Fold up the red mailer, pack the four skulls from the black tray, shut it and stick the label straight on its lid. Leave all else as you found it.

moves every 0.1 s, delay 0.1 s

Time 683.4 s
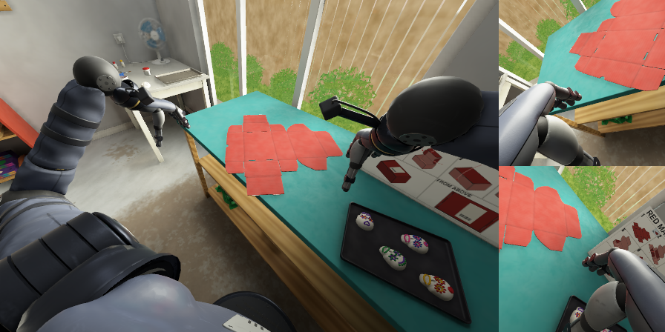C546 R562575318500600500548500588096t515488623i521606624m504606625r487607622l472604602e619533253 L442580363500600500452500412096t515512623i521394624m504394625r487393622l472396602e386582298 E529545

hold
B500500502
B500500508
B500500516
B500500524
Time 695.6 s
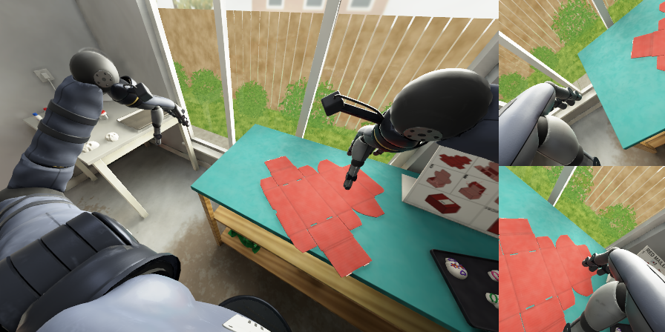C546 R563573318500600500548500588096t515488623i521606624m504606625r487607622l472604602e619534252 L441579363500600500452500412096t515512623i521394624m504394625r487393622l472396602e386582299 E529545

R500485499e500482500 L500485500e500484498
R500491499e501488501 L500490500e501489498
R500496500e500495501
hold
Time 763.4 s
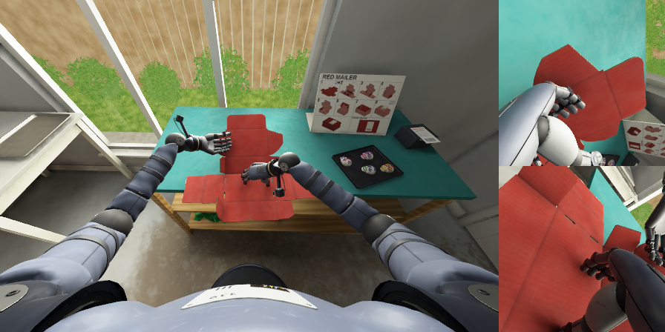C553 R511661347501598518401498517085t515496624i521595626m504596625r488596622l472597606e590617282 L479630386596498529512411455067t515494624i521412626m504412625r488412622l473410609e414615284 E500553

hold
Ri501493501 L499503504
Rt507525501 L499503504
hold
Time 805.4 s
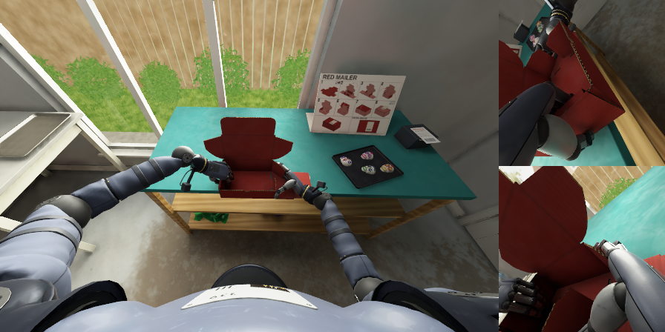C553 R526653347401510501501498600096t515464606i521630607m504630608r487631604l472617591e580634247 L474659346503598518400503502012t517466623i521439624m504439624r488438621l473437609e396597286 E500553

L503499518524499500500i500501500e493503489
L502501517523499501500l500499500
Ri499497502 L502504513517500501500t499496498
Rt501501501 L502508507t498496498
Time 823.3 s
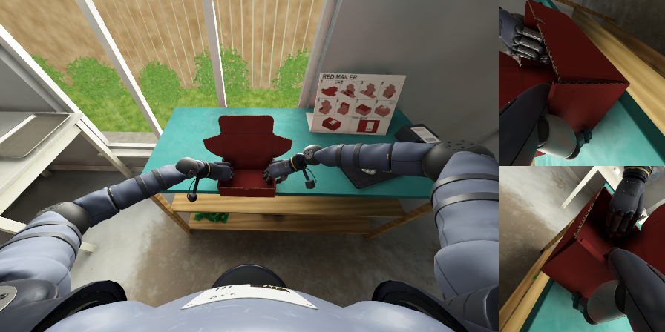C553 R530660346496599511400496502004t517542621i521561623m505562623r488566620l473584611e607570302 L474661355496585553400493503003t514462622i517444623m505444623r487445621l472442610e394600282 E500553

Rt503526486i500487496m500493498r500498500
Rt503527485i500486496m500492498r500498500
Rt503528484r500498500
R497501502500500501500t503530483i499484495m500491497r500498500
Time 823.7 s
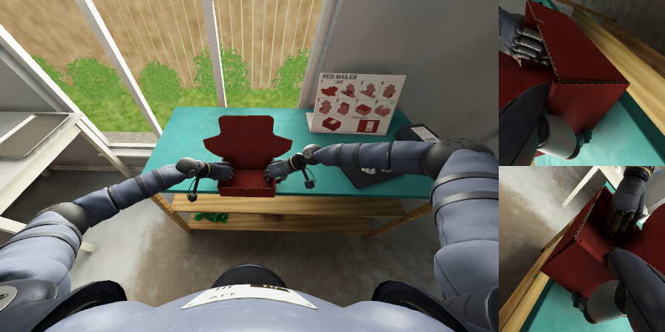C553 R530659346496599511400496502003t517542621i521561624m504561624r488563620l472588610e606569302 L474661355496585553400493503003t514462622i517444623m505444623r487445621l472442610e394600282 E500553

R498500501500499504500t503531481i499483494m500490496r500497500
R499500501500499507500t504533480i499483493
R500500502500499509500
R501499502500499509500
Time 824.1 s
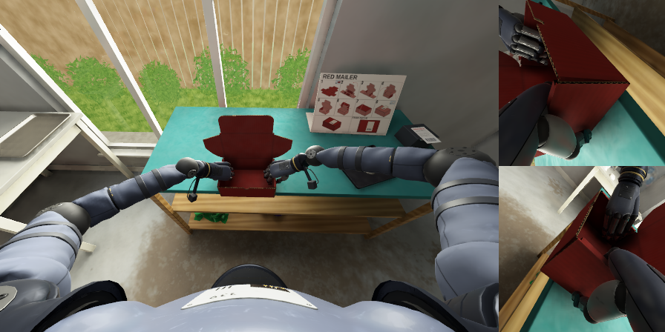C553 R530659346489599511401489501003t517542621i522560625m504560625r488562621l472588610e608572300 L474661355496585553400493503003t514462622i517444623m505444623r487445621l472442610e394600282 E500553

R501499502500500507500
Rt503533480m501490496r500497499l500498500
R499498503500502499500
R497499503500502495500
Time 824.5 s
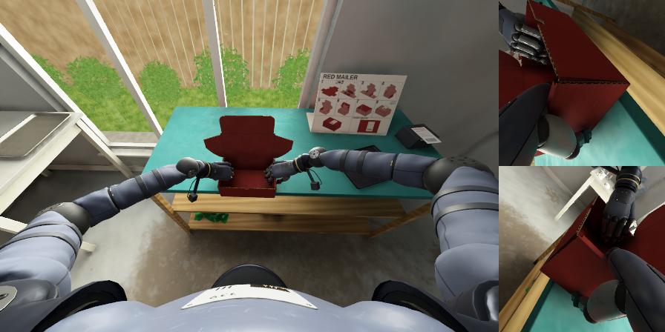C553 R530660346485598510401485499003t517542621i522560625m504560625r488561621l472589609e610577297 L474661355496585553400493503003t514462622i517444623m505444623r487444621l472442610e395600282 E500553

R495500502500502493500
R495501502500502492500i498482493m501489495l500504499
hold
hold
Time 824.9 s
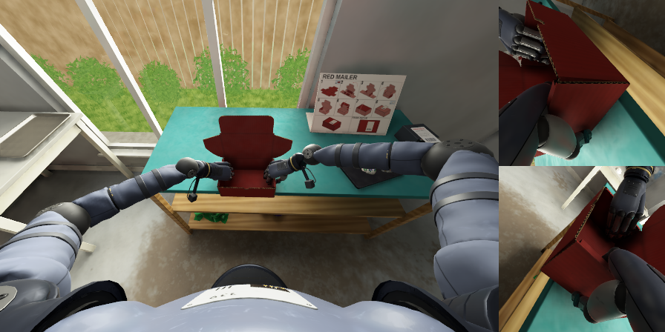C553 R530659346497599511400497501003t517542621i521560625m504560625r487561621l473586610e606569302 L474661355496585553400493503003t514462622i517444623m505444623r487444621l472442610e394600282 E500553

hold
R499501501500500500500
hold
R499501502
hold
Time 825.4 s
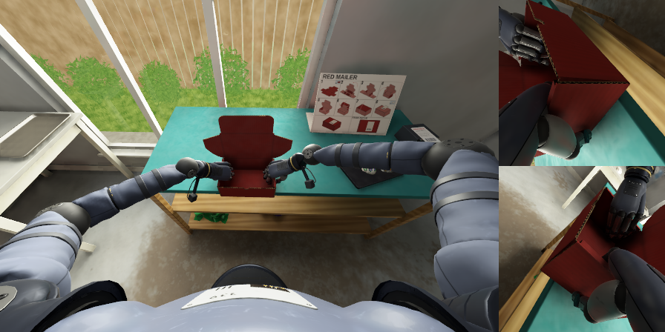C553 R530659346496599511400496501003t517542621i520560625m505560625r487561621l472589609e606569302 L474661355496585553400493503003t514462622i517444623m505444623r487445621l472442610e395600282 E500553

hold
R499501501500500500500
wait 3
Rt502521490i501490497m500493497r500498500l500499500
Rt500504499i500498500m500499500r500499500l500499500
R499501503501501499500t500499500i500501500m500501500r500501500l500502499
R498501505505501499500t500498500i499503500m500503500r500503500l500504499
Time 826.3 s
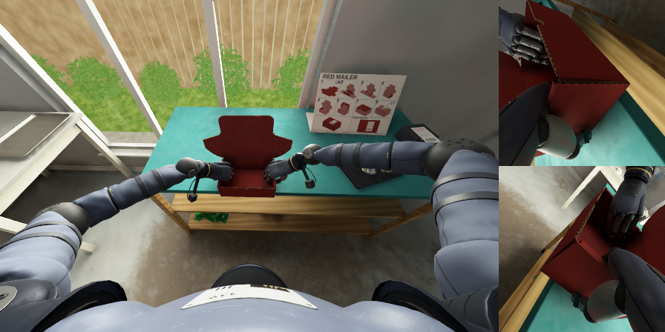C553 R530659346496599511400496501005t517541622i520561625m505561625r487561621l472588609e606569302 L474661355496585553400493503003t514462622i517444623m505444623r487444621l472442610e394600282 E500553

R498500509511501499500t500497500i499504500m500504500r500504500l500505499
R498499512516501499500t499497500i499505500m500504500r500504500
R498499513519501499500t499498499r500501500l501500500
R496500510517500499500i500500499l500498501
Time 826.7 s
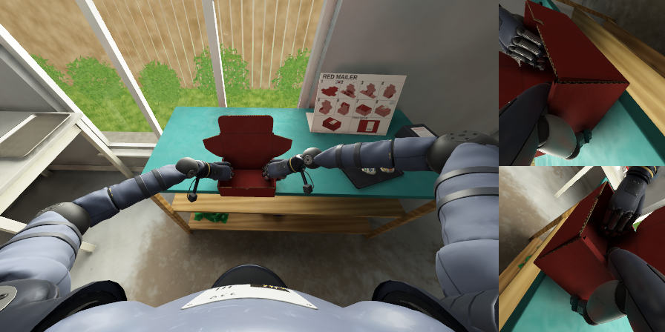C553 R529658350498595530400497502013t517537623i519565625m505565625r487565621l472592608e606565303 L474661355496585553400493503003t514462622i517444623m505444623r487445621l472442610e395600282 E500553

R498499509514499500500i500498500l500497501e465461521 Le500502498
R501499511513500499500e481483510
R502503510511501499500l500494501e496501502
R502508506506500499500t499503499l500493500e501510500
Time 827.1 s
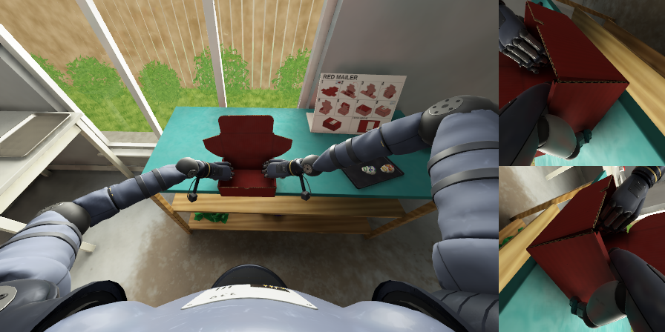C553 R529657355499587550400498501015t517535622i519564625m505566625r487564621l472589609e596551310 L474661355496585553400493503003t514462622i517444623m505444623r487445621l472442610e395600282 E500553

R501511502502500499500l500495500e504513498
R499512502l500495500e504515498
R499514502t500501500l500494500e503516498
R500517501l500492500
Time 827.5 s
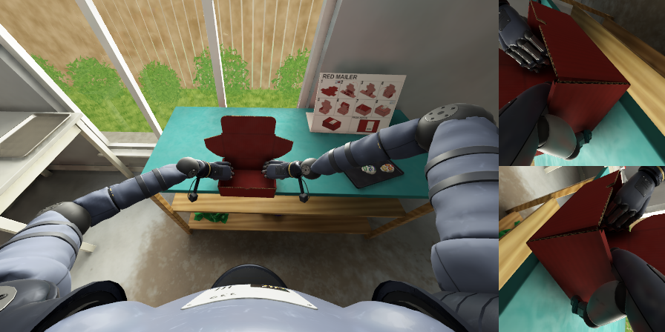C553 R529659356499585553400498502014t516536621i519564625m505566625r487564621l472581610e596555310 L474661356494584553400492502003t514463622i517444623m505444623r487445621l472442610e395600283 E500553

R501519501t501501500l500492500
R502519501t501502500l501493500
Rt502503500l501493500
Rt502504499
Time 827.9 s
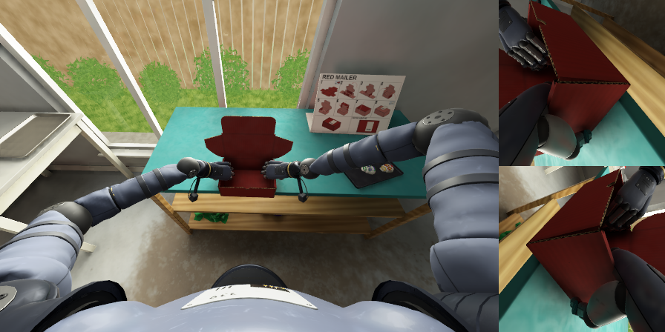C553 R528661357500586552400498502016t515534622i519564625m505566625r487564621l472571610e597557311 L474661356494585553400492502003t514462622i517444623m505444623r487444621l472442610e395600284 E500553

Rt502505499
Re505518496
Rt502506498e510521493
Re512526491
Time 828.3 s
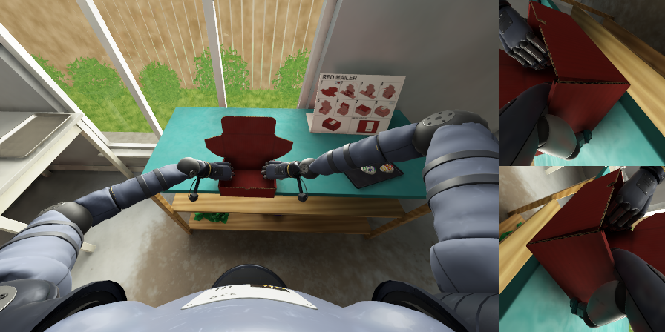C553 R528661356500586551400499502016t516534623i519564625m505566625r487564621l473567610e597558310 L474662356494585553400492502003t514462622i517444623m505444623r487444621l472442610e395601283 E500553

Rt503507498e514528489
Rt503507498
Rt503508498e512528489
Rt503508497
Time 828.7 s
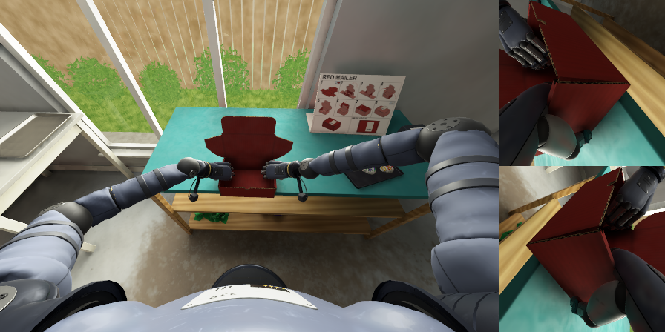C553 R529661357501586551400499503015t516535622i519564625m505566625r487564621l473567610e600561309 L474661356494585553400492502003t514462622i517444623m505444623r487444621l472442610e395600283 E500553

Re512529488
Rt503509497
Rt503509497e513530486
Ri501500500
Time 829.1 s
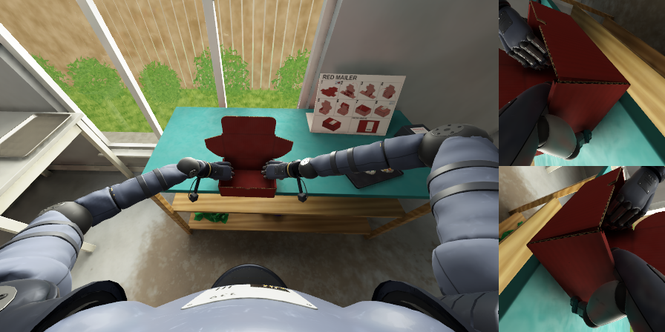C553 R529661357501586551400500503014t516535622i519564625m505566625r487564621l473567610e602563307 L474661356494585553400492502003t514462622i517444623m505444623r487444621l472442610e395600283 E500553

Rt503510496e512530486
hold
Re512530485
Rt504511496i500501500
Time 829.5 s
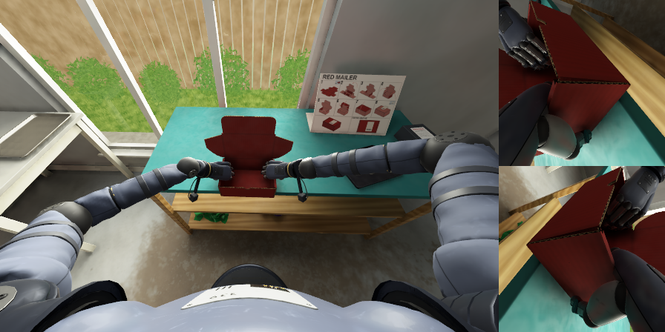C553 R529661357501586551400500503014t516536622i519564625m505566625r487564621l473567610e604566305 L474661356494585553400492502003t514462622i517444623m505444623r487444621l472442610e395600283 E500553

Re511531484
Re512532482
Re510533482
Rt504512496e509533482
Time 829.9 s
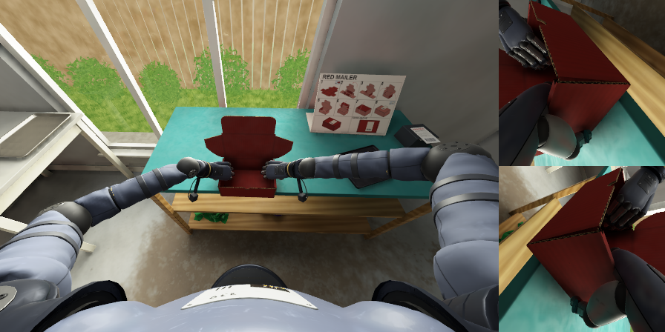C553 R528661356501586551400500503014t516535622i519564625m505566625r487564621l473567610e607571302 L474661356494585553400492502003t514462622i517444623m505444623r487444621l472442610e395600283 E500553

Re509535480
Rt504513495e508534480
hold
hold
